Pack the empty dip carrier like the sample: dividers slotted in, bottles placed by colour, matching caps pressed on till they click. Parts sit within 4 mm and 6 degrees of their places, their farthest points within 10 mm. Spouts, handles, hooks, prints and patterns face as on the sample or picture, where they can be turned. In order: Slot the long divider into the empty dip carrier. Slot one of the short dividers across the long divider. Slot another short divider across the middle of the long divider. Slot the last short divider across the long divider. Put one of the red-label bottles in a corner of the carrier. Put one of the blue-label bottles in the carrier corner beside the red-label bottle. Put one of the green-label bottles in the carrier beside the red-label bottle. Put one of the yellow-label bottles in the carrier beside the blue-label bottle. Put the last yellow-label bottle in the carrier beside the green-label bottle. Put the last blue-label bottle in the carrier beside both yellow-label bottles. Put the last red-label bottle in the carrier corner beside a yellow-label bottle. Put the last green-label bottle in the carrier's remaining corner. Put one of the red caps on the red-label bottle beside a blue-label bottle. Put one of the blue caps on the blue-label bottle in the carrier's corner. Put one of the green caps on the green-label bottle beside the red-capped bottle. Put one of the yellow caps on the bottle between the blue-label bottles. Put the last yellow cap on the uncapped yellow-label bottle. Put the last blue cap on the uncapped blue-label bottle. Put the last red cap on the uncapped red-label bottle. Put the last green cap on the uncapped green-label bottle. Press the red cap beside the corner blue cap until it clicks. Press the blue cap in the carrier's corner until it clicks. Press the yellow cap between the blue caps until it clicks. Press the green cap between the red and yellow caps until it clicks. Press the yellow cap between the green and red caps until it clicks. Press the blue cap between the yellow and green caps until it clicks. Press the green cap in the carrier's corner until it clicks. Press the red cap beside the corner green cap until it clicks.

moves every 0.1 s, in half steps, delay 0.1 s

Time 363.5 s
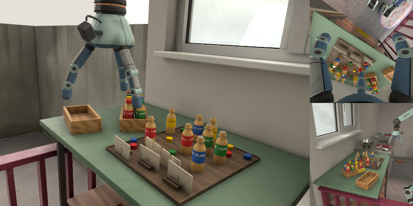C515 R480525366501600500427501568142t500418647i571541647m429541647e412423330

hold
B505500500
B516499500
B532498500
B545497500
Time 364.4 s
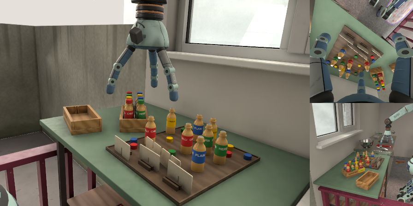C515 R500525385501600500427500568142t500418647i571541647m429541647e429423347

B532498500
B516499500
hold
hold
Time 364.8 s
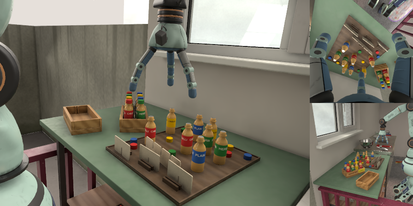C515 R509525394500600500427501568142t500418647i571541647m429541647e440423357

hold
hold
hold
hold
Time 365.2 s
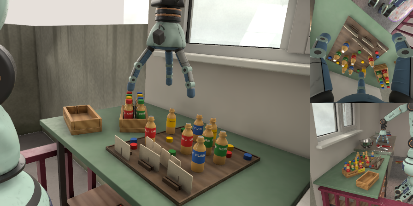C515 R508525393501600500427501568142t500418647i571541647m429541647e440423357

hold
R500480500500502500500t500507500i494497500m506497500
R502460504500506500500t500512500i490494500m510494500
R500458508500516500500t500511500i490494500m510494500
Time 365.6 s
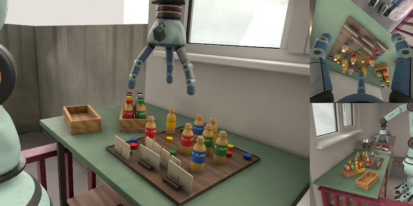C515 R509522393501600500427501569140t500422647i568539647m432539647e439423356

R502468513500524500500t500509499i491495499m509495499
R502480515500530500500t500506500i491495500m509495500
R502490518500534500500t500505500i490495500m510495500
R502500518500536500500t500505500i490494500m510494500
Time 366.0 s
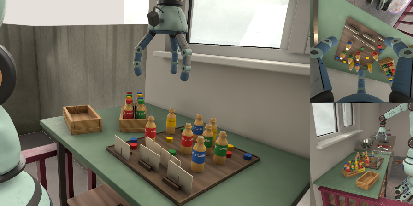C515 R509516396501600500442501581114t500434647i556532647m444532647e438423356

R502506518500536500500t500507500i490494500m510494500
R502508518501536501500t500508500i490494500m510494500
R504510520501536501500t500508500i490494500m510494500
R502514518500534500500t500508500i490494500m510494500
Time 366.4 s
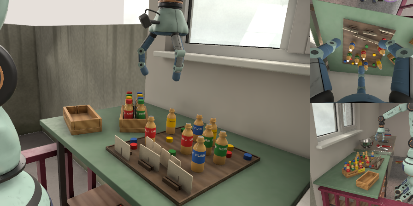C515 R509517400501600500466500594090t500442647i544525647m456525647e440423357

R501516520500534500500t500508500i490494500m510494500
R501516520500536500500t500509500i489494500m511494500
R502516518500536500500t500510500i489494500m511494500
R502518518500534500500t500512500i489494500m511494500
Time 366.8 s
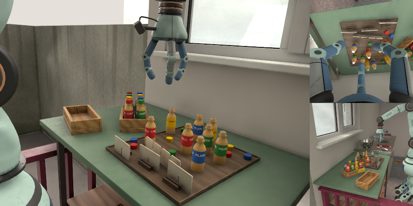C515 R510521405501600500496500600062t500453647i531518647m469518647e444424360

R502520518500534500500t500512500i489494500m511494500
R502520518500536500500t500512500i490494500m510494500
R502522518501536501500t500512500i495497500m505497500
R502524518501536501500t500513500i496497500m504497500
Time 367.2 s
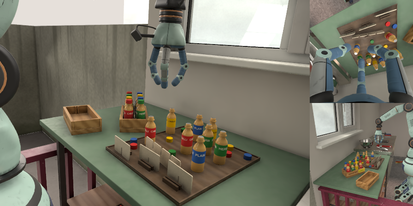C515 R510525408500600500519500598038t500466647i520512647m480512647e446425362

R502524518500536500500
R502524518500534500500t500506498i489494496m511494496
R502526518501534499500t500504500i499500500m501500500
R502530518500536500500t500506497i493496496m507496496
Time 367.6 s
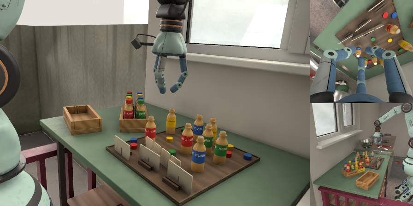C515 R511530412500600500544500590021t500478646i514508646m486508646e450426365

R502532518500536500500t500502501i504502501m496502501
R502536518500536500500
R501540517500534500500
R502548518500534500500
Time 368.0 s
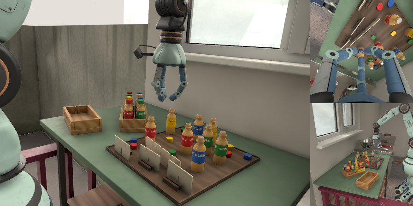C515 R512537416500600500567500574021t500480646i516509646m484509646e454428369

R502556518501534499500
R502572515501530499500
R501582511500526500500
R500574508500516500500
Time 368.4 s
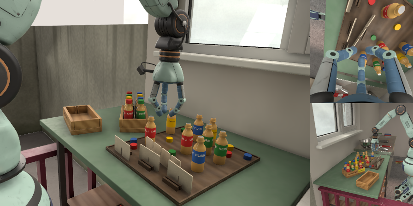C515 R512551420500600500583500556023t500480647i517510646m483510646e460432376

R500554503
R499530499
R499508499
hold
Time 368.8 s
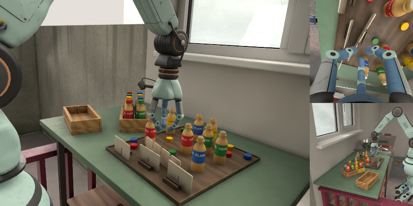C515 R512561420500600500585500552023t500480647i517510646m483510646e466437381

hold
R501480501
R500458500
R500434497
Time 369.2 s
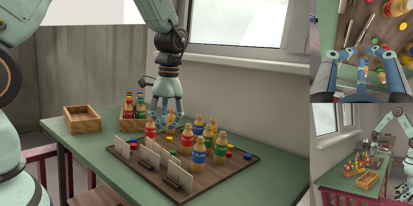C515 R512558421500600500585500552023t500480647i517510646m483510646e465436380

R500420497
R502430494
R504456493
R502502491
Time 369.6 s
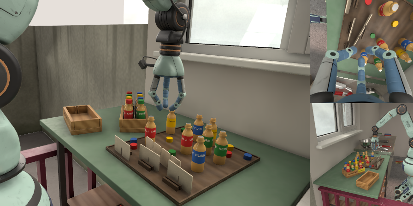C515 R512543420501600500585499552023t500480647i517510646m483510646e459431374

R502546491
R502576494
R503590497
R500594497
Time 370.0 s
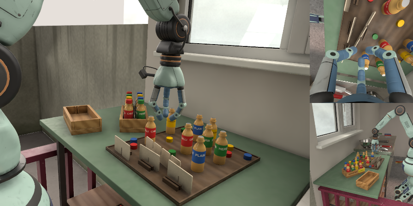C515 R513554418500600500585500552023t500480647i517510646m483510646e462433376

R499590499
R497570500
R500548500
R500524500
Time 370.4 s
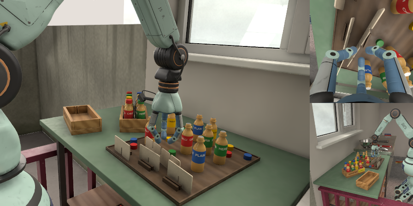C515 R513572418500600500585500552023t500480647i517510646m483510646e470441384

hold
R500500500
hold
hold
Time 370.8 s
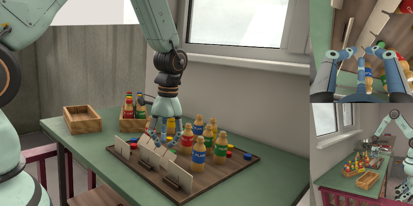C515 R513574418500600500585500553023t500480647i517510646m483510646e472442385

hold
hold
R496482502
R489466506501496499500
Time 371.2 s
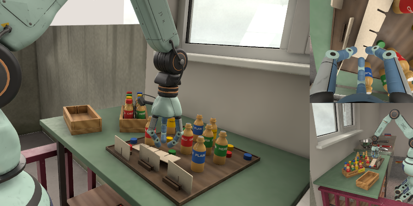C515 R513573418500600500585500552023t500480647i517510646m483510646e472442385

R471466517501488499500
R455476527500482500500
R447496530499480501500
R451514528500480500500
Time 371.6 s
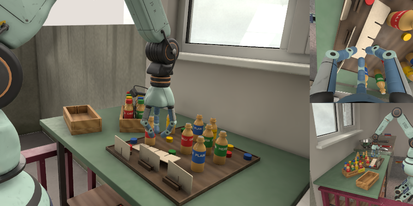C515 R506567422501600501580499560023t500480647i517510646m483510646e466438383

R467530519500486500500
R484534509
R495522503
hold
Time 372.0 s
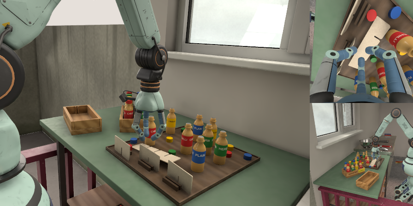C515 R500573426501600500575499567023t500480647i517510646m483510646e465440387

R500500500
hold
R500500500500496500500t500494500i506503501m494503501
R500500500500474500500t500482500i516509501m484509501
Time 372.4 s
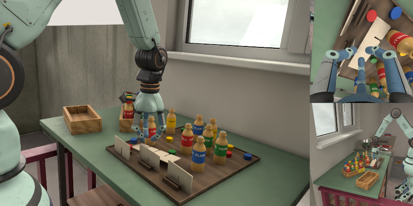C515 R500573426501600500574499567023t500480647i517510646m483510646e465440388

R500500500500448500500t500482500i516509500m484509500
R500500500500424500500
R500500500500406500500
R500500500500396500500
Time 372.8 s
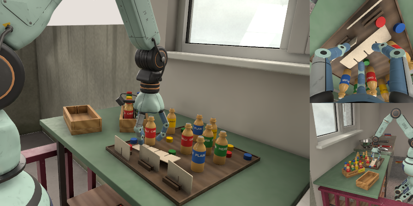C515 R499573426501600501538499592059t500462647i532518647m468518647e465440388

R500500500500392500500i501501500m499501500
R500500500499390499500
R500500500499388499500
R500500500500388500500
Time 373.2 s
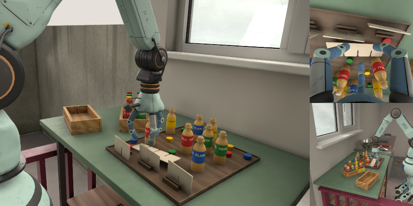C515 R500573426501600500460500592061t500461647i533519646m467519646e465440388

R500500500500388500500
R500500500500388500500
R500500500500388500500
R500500500500394500500
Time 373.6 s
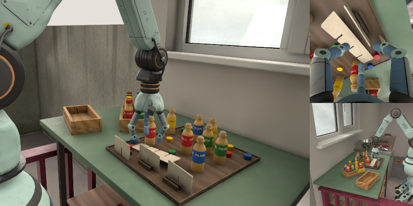C515 R500573426501600501405500531061t500461647i533519646m467519646e465440388

R500500500500398500500
R500500500500414500500
R501500501499430499500
R512502505497450500500
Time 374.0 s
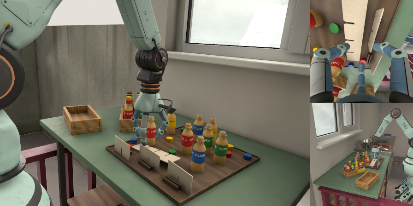C515 R500573426500600500407500462061t500461647i533519646m467519646e466440388

R522502509496466502500
R528504511493472502500
R528508511492474503500
R519518509495482503500
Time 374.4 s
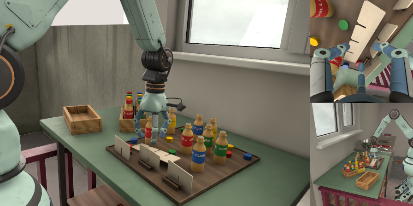C515 R504574428500600496421497439061t500461647i533519646m467519646e468443390

R509526505497490500500
R503518503
R500506500
hold
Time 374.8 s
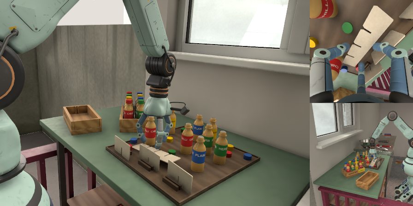C515 R506578429499600494425495434061t500461647i533519646m467519646e471447393

hold
R496516499
R493530496
R494534498
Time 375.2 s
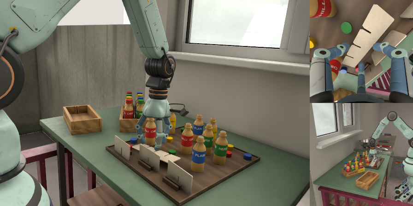C515 R505580428499600494425495434061t500461647i533519646m467519646e471447394

R497528500
R500520500
R500514500
R500512500
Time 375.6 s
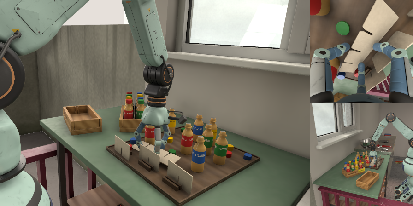C515 R505586428499600494425495434061t500461647i533519646m467519646e473451396

R500512500
R500510500
R501506501
Rm499497501
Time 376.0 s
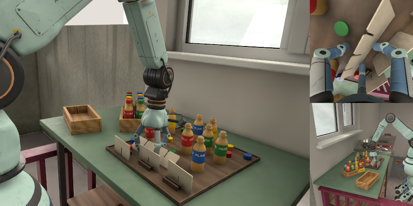C515 R505587428499600494425495434062t500461647i533519646m467522646e474452397

hold
Rm499498500
Rm500499500
hold
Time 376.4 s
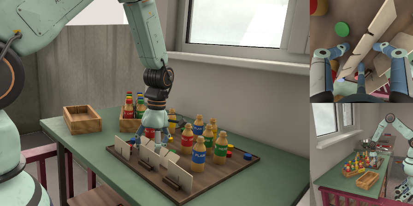C515 R505588428499600494425496434062t500461647i533519646m466519647e474452397

hold
R499500499t500506500i495497500m506498500
Rt500502500i499499500m502499500
R499500499t500506499i494496499m507497499
Rt500506500i496498500m505497500
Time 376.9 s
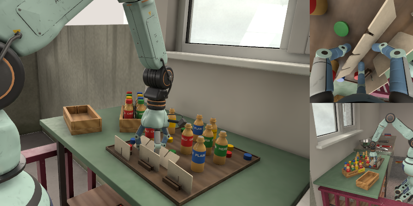C515 R505588428499600494425496434055t500465647i531518646m469518647e474452397

R499500499t500505500i496498500
R499500499t500504500i497498500m504498500
R497500497t500503500i496498500m503498500
Rt500503499i497498499m504498499
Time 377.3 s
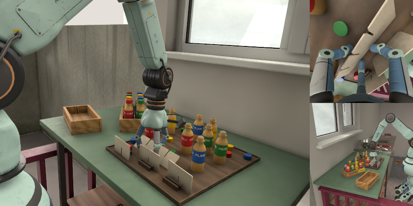C515 R504588428499600494425496434045t500470647i527516646m474515647e474452397

R499500499t500507498i492496498m508495497
R499500499t500502500i499499500m502499500
Rt500504499i495497499m505497498
Rt500497501i502501501m496502501
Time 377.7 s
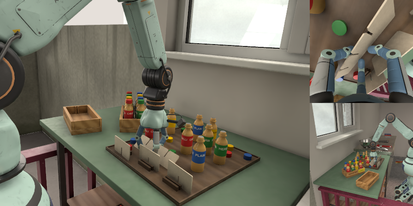C515 R504588428499600494425496434034t500475646i522513645m479512645e474452397

Ri502501501m497502501
hold
hold
hold
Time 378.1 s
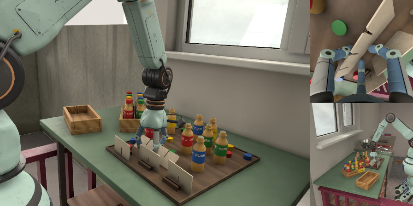C515 R504588428499600494425496434038t500473646i524514646m476514646e474452397

Rt500504500i496498500m504498500
R500498500
Rt500504500
Rt500504500i496497500m504498500
